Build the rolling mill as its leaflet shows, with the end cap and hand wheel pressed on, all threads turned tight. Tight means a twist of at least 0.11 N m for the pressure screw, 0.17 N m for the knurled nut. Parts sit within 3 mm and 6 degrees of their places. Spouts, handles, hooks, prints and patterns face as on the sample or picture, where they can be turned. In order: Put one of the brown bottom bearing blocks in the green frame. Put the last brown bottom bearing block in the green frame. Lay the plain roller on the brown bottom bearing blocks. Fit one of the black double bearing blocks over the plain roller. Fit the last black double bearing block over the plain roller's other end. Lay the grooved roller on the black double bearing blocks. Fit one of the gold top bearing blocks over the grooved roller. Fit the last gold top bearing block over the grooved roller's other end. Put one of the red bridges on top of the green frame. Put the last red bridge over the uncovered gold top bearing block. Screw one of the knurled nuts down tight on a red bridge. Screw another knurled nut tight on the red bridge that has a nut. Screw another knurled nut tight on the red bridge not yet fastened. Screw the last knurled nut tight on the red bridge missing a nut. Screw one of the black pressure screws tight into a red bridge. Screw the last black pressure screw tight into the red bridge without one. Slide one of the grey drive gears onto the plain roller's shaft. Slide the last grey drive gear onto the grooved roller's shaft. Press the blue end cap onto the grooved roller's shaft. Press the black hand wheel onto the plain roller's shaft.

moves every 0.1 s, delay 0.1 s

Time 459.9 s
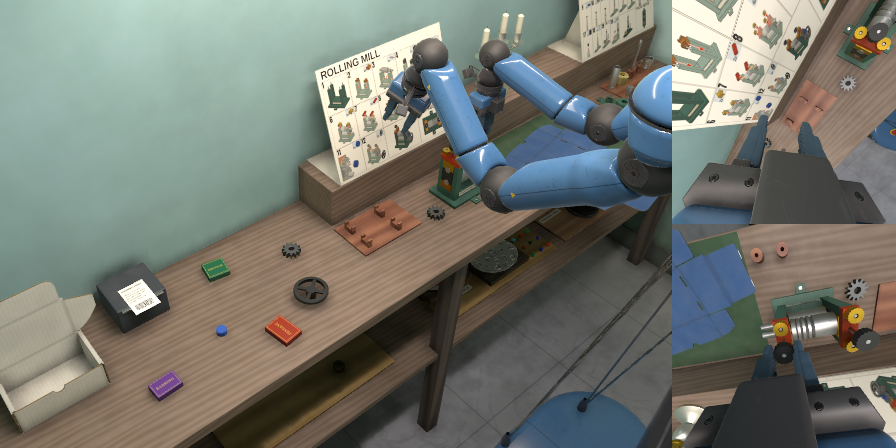C542 R596763638500600500423501437026e655721587 L533729598477592531580536452043e584722528

R500500500500504500504
R500500500500521500500
R500500500500539500500
R500500500500547500500
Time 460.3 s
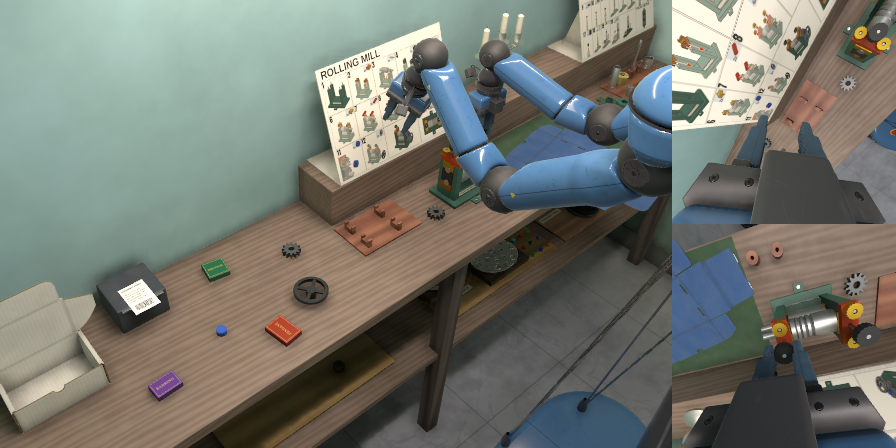C542 R596763638500600500414500448025e655721587 L533729598477592531580536452043e584722528

R500500500500549500500
R500500499500549500500
R500500499500549500500
R500500500500549500500
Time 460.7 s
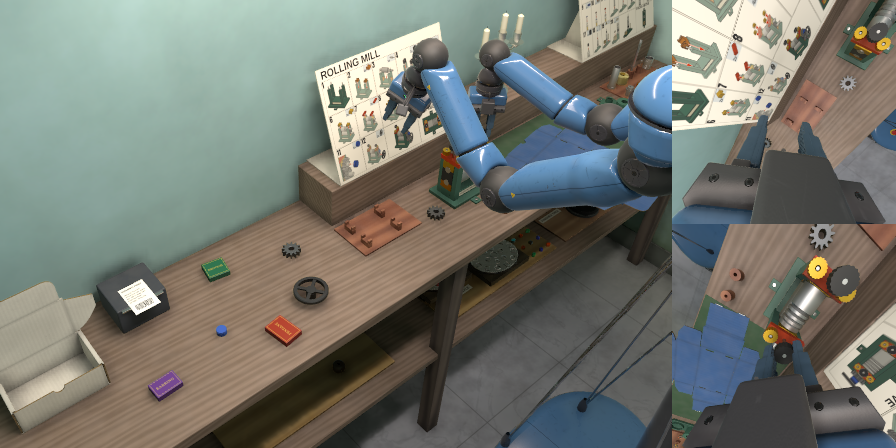C542 R596763638500600500402500519025e655721587 L533729598477592531580536452043e585722528

R500500500500549500500
R500500500500550500500
R500500500500550500500
R500500500500549500500
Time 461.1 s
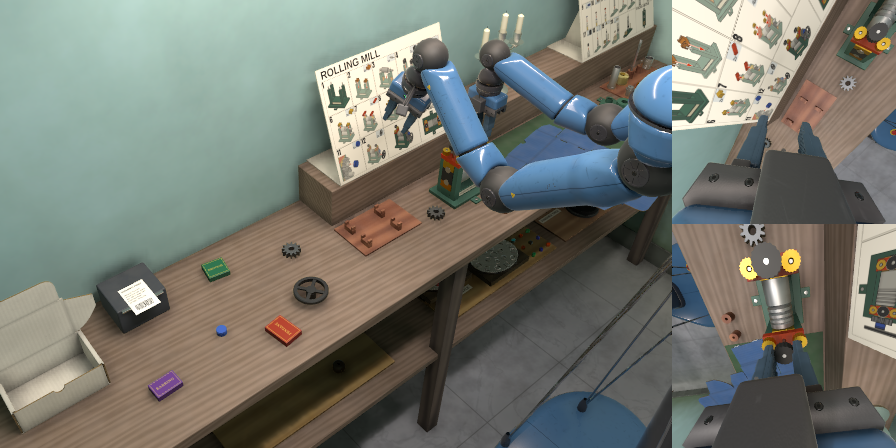C542 R596763638500600500442500582025e655721587 L533729598477592531580536452043e584722528

R500500500500549500500
R500500500500549500500
R500499500500549500500
R500499500500549500500
